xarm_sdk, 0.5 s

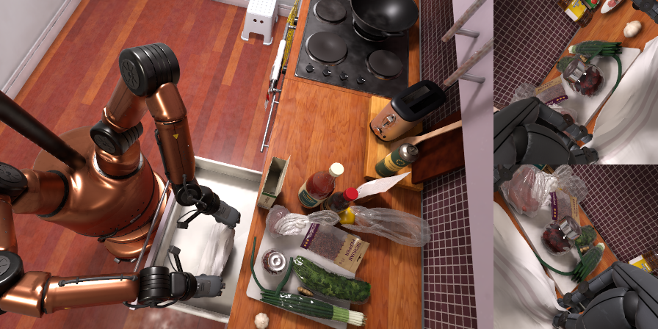R 545 214 971, 7 11 -99, 59 80 13, 1, tips 14 27 105, 22 39 105, 5 42 106, -10 38 103. L 424 334 971, 10 8 -99, -80 -58 -13, 0, tips 14 -28 105, 21 -42 105, 2 -39 106, -10 -39 102. Camera 549 261 1833, -29 24 -93, 52 85 6
right.set_servo_cartesian([545.1, 214.0, 971.3, 172.5, -0.2, 143.8])
right.set_gripper_position(12)
right.move_thumb(13.8, 27.1, 105.4)
right.move_index(21.9, 39.5, 104.6)
right.move_middle(4.5, 42.2, 106.0)
right.move_ring(-10.5, 38.3, 102.5)
left.set_servo_cartesian([423.6, 334.1, 970.6, -172.8, 0.3, -53.9])
left.set_gripper_position(0)
left.move_thumb(14.3, -27.7, 104.6)
left.move_index(20.7, -41.5, 105.3)
left.move_middle(2.0, -39.0, 105.6)
left.move_ring(-10.3, -38.5, 102.4)

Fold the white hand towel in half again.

right.set_servo_cartesian([573.3, 241.2, 1022.4, 165.4, -0.2, 144.3])
right.set_gripper_position(0)
right.move_thumb(14.7, 51.8, 95.3)
right.move_index(16.8, 30.0, 100.4)
right.move_middle(4.2, 34.7, 101.7)
right.move_ring(-10.4, 38.2, 102.5)
left.set_servo_cartesian([450.9, 361.5, 1022.4, -165.9, 0.2, -54.3])
left.set_gripper_position(4)
left.move_thumb(15.0, -50.2, 95.6)
left.move_index(16.0, -28.9, 99.1)
left.move_middle(3.8, -32.7, 101.8)
left.move_ring(-10.3, -39.0, 102.4)
